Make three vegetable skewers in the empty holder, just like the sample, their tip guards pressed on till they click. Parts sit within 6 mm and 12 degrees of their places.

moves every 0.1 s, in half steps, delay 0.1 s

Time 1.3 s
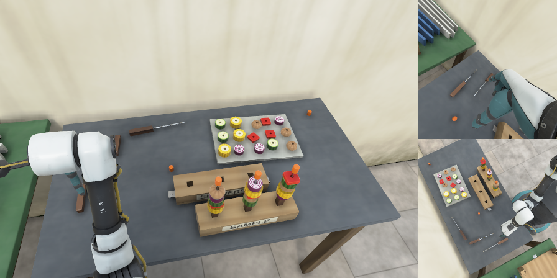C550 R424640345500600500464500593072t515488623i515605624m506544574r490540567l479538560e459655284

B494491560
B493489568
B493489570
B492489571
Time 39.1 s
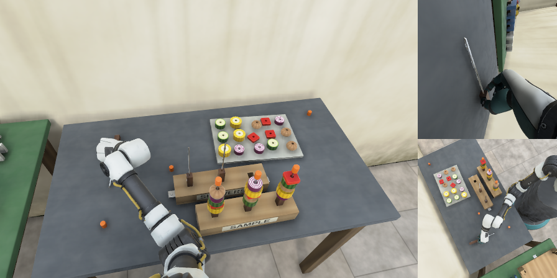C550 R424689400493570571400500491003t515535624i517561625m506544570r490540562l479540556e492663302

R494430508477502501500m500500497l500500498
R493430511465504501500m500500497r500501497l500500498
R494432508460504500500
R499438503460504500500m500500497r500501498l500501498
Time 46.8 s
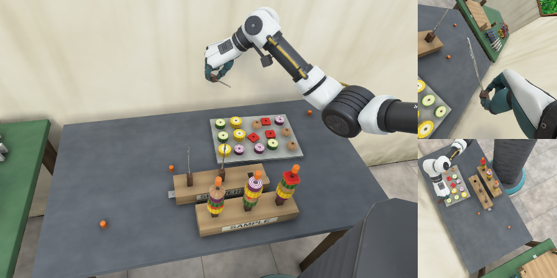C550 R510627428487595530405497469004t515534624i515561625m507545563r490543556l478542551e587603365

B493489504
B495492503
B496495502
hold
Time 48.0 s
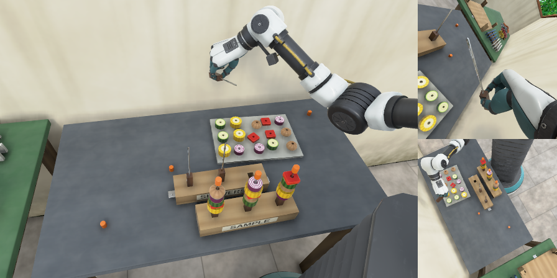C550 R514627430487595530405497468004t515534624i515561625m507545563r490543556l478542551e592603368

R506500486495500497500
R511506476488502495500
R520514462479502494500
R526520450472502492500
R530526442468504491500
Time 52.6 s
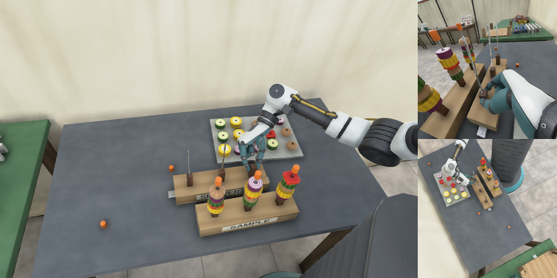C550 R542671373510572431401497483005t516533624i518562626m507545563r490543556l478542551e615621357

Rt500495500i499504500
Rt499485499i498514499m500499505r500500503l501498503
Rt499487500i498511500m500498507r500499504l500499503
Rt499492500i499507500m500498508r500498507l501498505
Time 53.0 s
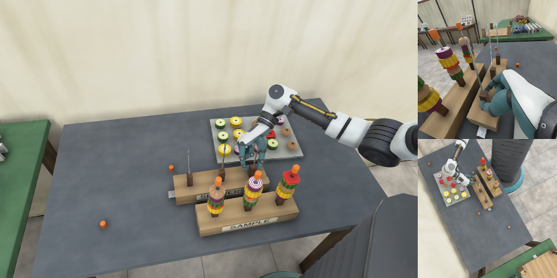C550 R541671373510572431402497483019t515523624i515571625m507544566r490542558l478541553e615621357

Rm500500506r500500504l500499503
R502490508500502500500t500496500i500504500r500501504
R503480524502504499500m500501502r500500502l500500502
R514476546506512498500r500500502
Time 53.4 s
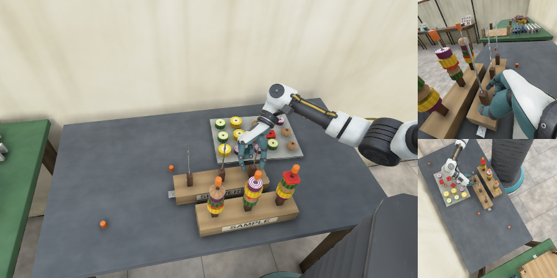C550 R542670375509572431401497484028t515517624i515577626m507543573r490542563l478540556e615621358

R527480567510522497500
R541488577511530495500r500499501l501500502
R546494580513534494500m500500501r500499501
R547500577515534493500
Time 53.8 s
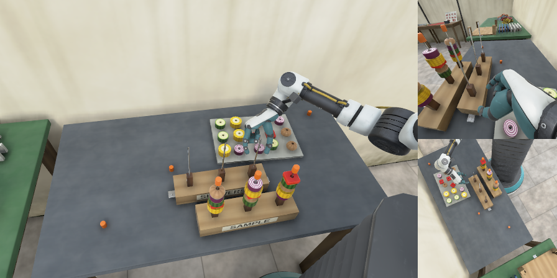C550 R546668387502575434400500497031t515515624i515579626m507544574r490541565l478540558e622617363

R549502575515536493500r500499501
R548504573515536493500
R548506573515536493500
R547508571513534494500
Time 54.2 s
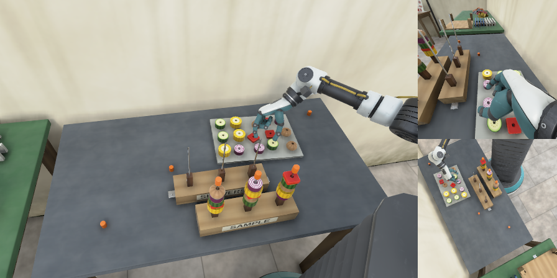C550 R557669406489582444403504525031t515515624i515579626m507544574r490540566l479540559e635612368

R547510571515536493500
R547510571515536493500
R547510569515536495500
R546512567515534495500
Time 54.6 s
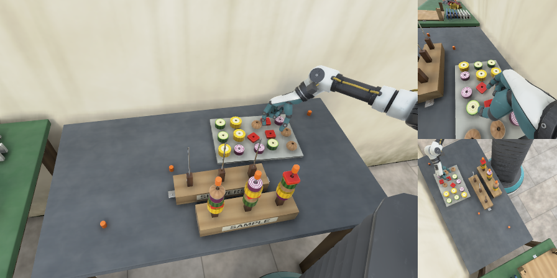C550 R567672421480588457413504549031t515515624i515579626m507544574r490540566l479540560e644608370

R546516567515534493500
R543516564513534494500
R539518559513532494500
R530518543511524495500
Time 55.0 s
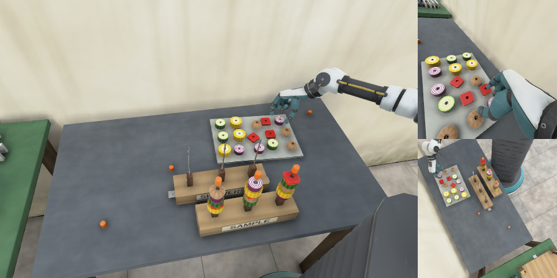C550 R576676436474592471428502569031t515515624i515579626m507544574r490540566l479540560e648606370

R519520528507516496500
R508512512504508499500
R501504504
hold
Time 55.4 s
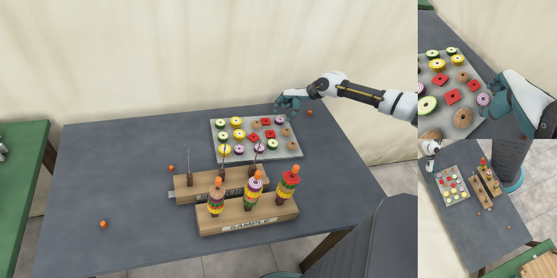C550 R580679442474594477435500576031t515515624i515579626m507544574r490540566l479540560e647607369

hold
hold
R499508498
R499518498
R497524497
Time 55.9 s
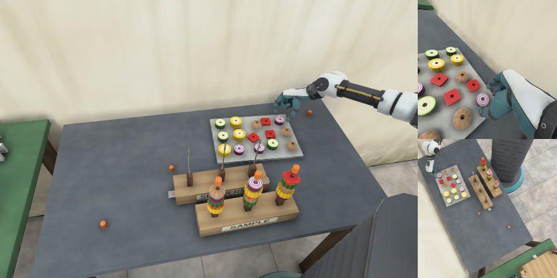C550 R580680442474594478435500576031t515515624i515579626m507544574r490540566l479540560e646608369

R497520499t500505500i500494500
R497516497
R499512496i500494500
Rt500504500i500494500
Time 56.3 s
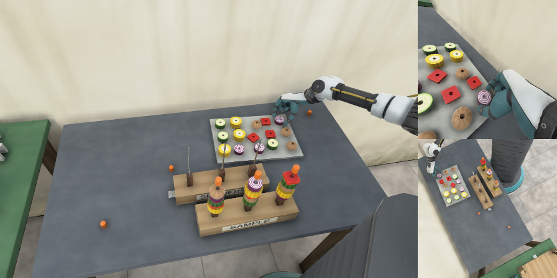C550 R579685442474594477435500576026t515518624i515574626m507544574r490540566l479540560e642610368

Rt500504500i500493500
Ri500493500
Rt501502500i501496499
Rt501507499i501493498m500500498r500501498l500500499
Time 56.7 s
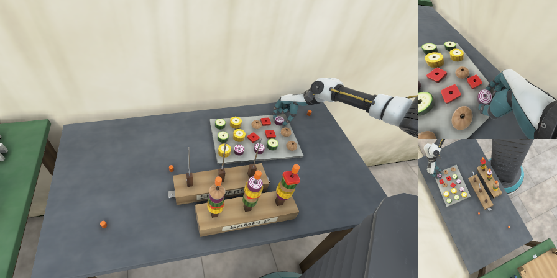C550 R579686442474594478435500576021t515521624i515569626m507544574r490540566l479540560e641610368

R499486496t501511498i502490497m500500497r500500497l500500497
R498468492t500510498i501492498m500500497r500500497l501500497
R490444480502494499500i501491498m500500497r500500497
R480422462502488499500t501508499i501492499m500500497r500500497l501501498
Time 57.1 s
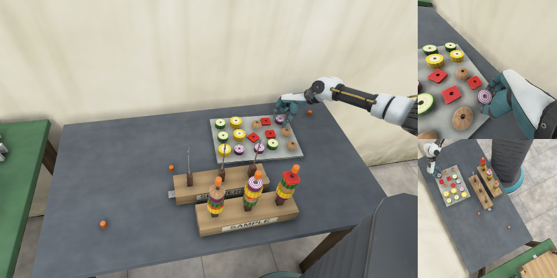C550 R579685442474594477435500576020t515521624i515568625m507544572r490540564l478540558e643610368

R471410446500482500500m500500497r500500497l500500498
R465408435498480501500t501507499m500500497r500500497l500500498
R461410428498478501500m500500497r500501497l500500498
R459414423498476501500i500493498m500500497l500501498
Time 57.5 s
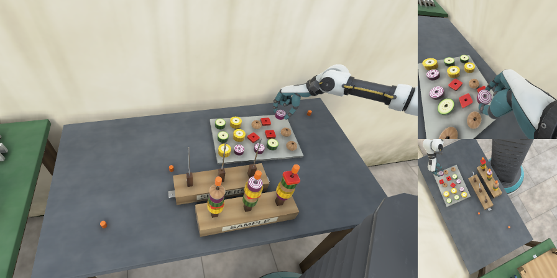C550 R574668432477594476427500569020t515521624i515568626m507544568r490540560l479540555e656601370

R458418419500474500500
R455422418498474501500r500501499
R453424416497472499500
R453428416497472499500
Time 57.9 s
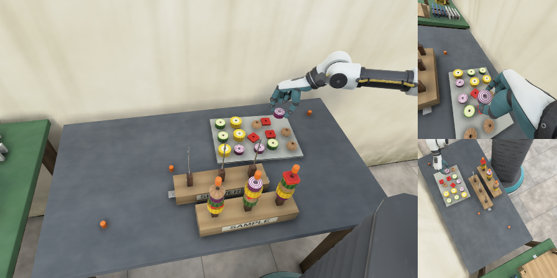C550 R565651416481594472416500555020t515521624i515568626m507544565r490541558l478541553e662589375

R450430413500472500500
R449436409500472500500
R448440407498470501500
R448446407498470501500
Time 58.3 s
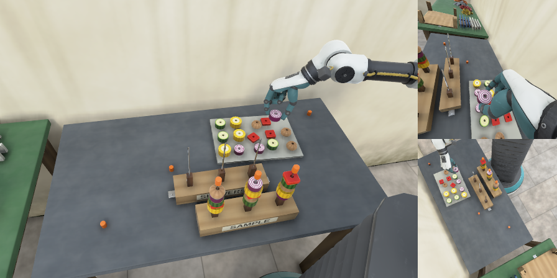C550 R556637398488594469407501537020t515521624i515568626m507544565r490542558l478541553e660588377

R447452405498470501500
R448464407500470500500
R455478424500474500500
R469492447500482500500
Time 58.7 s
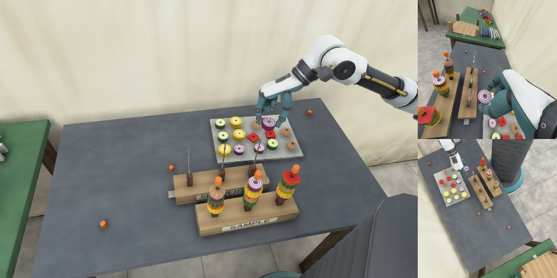C550 R546628380495594466401500517020t515521624i515568626m507544565r490542558l478541553e645607370

R482502470500490500500
R494502487
R501500496
hold
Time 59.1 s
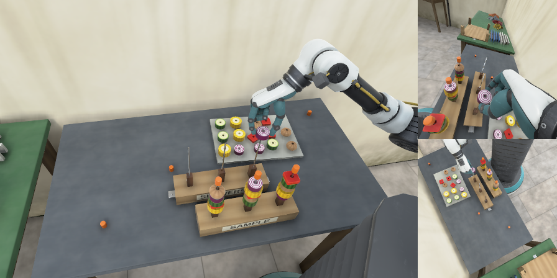C550 R541628372497594466400500508020t515521624i515568626m507544565r490542558l478541553e635616363

hold
hold
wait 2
R497504497499500498500
R497512497
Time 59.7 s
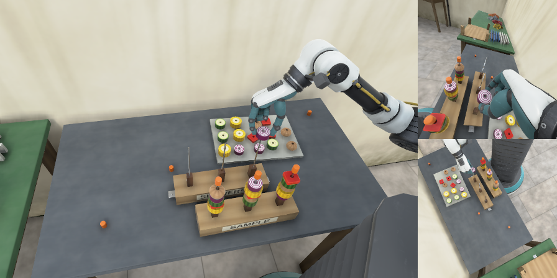C550 R541628372497594466400500508020t515521624i515568626m507544565r490542558l478541553e635616363

R496516499
R497518499
R499518498
R499520498
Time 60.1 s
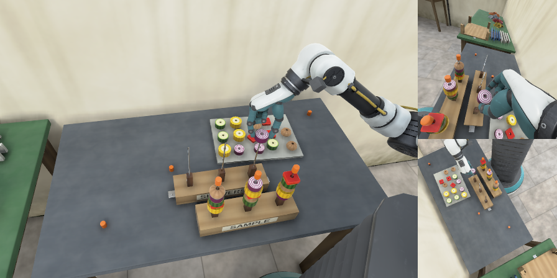C550 R541631372498594465400501508020t515521624i515568626m507544565r490542558l478541553e634618361

R499528498
R499538496
R499558496
R499576498
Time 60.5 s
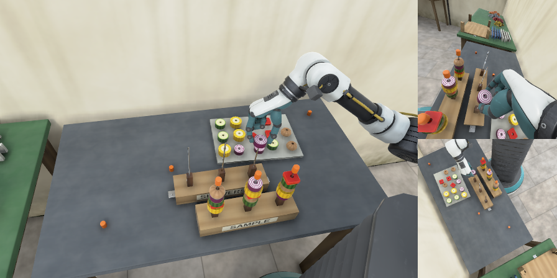C550 R541637372498594465400501508020t515521624i515568626m507544565r490542558l478541553e634621358

R499588498
R499588498
R499572498
R499552498
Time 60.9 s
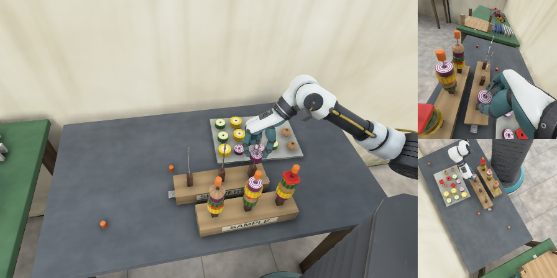C550 R541655372498594465400501508020t515521624i515568626m507544565r490542558l478541553e633626349

R499534498t499507499
R499520498t499505499i501495499
R499508498t500502500i500498500
R499502498t501499500i500501500
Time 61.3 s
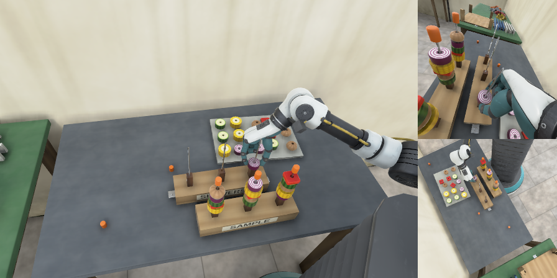C550 R541664372498594465400501508020t514521624i515568626m507544565r490542558l478541553e632628345

R499500498t501497500i500503500
Rt501495500i500505500
Rt500488500i500514500m500500504r500500503l500500502
Rt500493500i500511500m500500506r500500504l500500503
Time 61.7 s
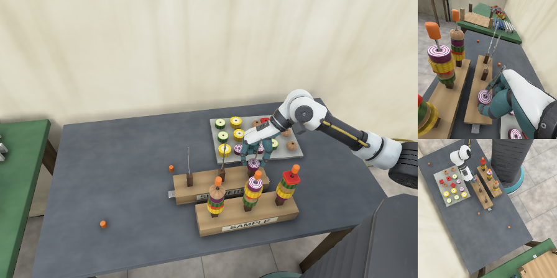C550 R541665372498594465400501508025t515518624i515572626m507544565r490542558l478541553e632628345

Rm499500506r500499503l500499503
R499496498m499500505r500500502l500500503
R498486507500502500500r500500502l500500502
R496474520499506498500m500500502r500500502l500500502
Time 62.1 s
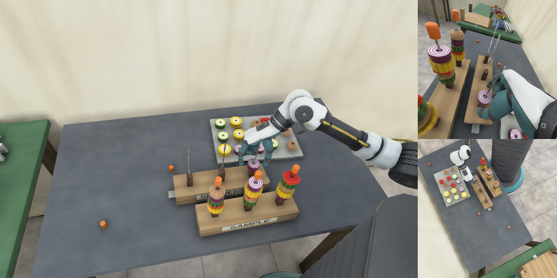C550 R541665372498594465400501508037t515511624i514582626m506544572r490541562l478540556e632628345

R487476544497516499500r500500502
R478490563494528500500r500500502
R474504577494536502500l501499501
R476512583494540502500r500500502
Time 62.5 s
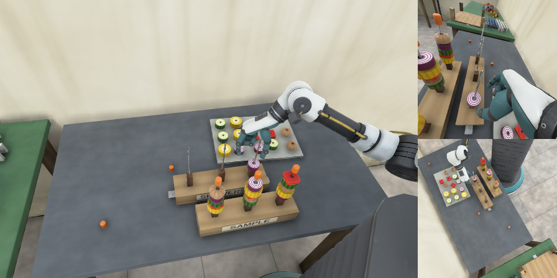C550 R539661379496593464401502515037t515511624i514582626m506544574r490541564l478540558e630626350

R480516584494542502500r500499501
R482518583494542502500l500500501
R486522582495540504500
R490522583497540503500
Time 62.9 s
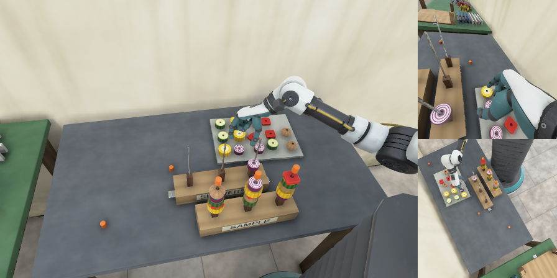C550 R534665398483591462411502546037t515511624i514582626m506544574r490540566l479539559e625623354

R497522583497540505500
R499522582497542505500
R505524582497542505500
R509526581497542505500
